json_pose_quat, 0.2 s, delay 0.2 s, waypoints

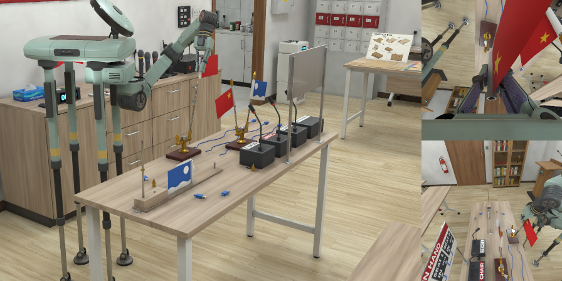R 569 -37 1193, -12 -37 -92, 95 -30 0, 12. Base. Camera 836 -2488 1625, -8 95 -31, 100 9 1
{"arm": {"position": [0.569, -0.037, 1.193], "rotation": [0.116, 0.791, 0.579, -0.160], "gripper": 0.012}, "base": [0.000, 0.000, 0.000]}

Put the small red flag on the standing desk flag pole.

{"arm": {"position": [0.560, -0.033, 1.177], "rotation": [0.117, 0.791, 0.578, -0.160], "gripper": 0.006}}
